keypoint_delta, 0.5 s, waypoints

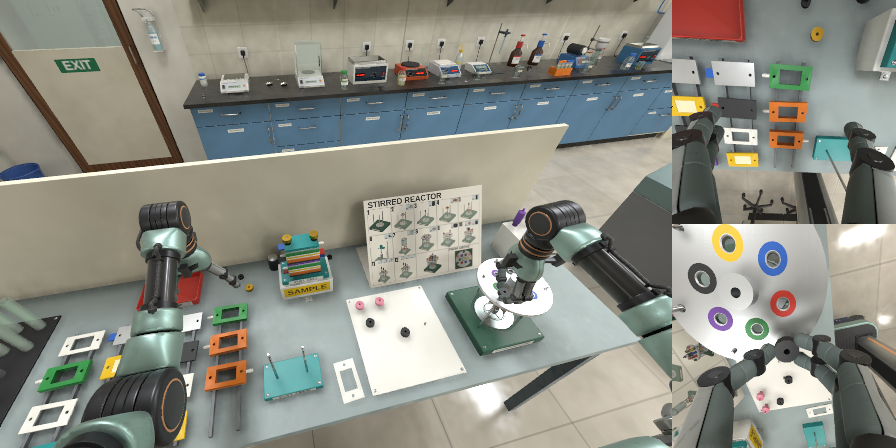R 421 588 398, 0 100 0, 4 0 -100, 18, tips 0 -17 145, 12 18 146, -12 18 146. L -332 592 405, 0 100 0, 98 0 21, 126, tips 0 75 145, 12 -74 147, -12 -74 147. Base. Head -12 42. Camera 795, 0 67 74, 100 0 0

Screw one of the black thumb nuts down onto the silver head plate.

R498500498501500485499500515t500508497i500493498m500494498 L499500500500501500500500500 B500501500
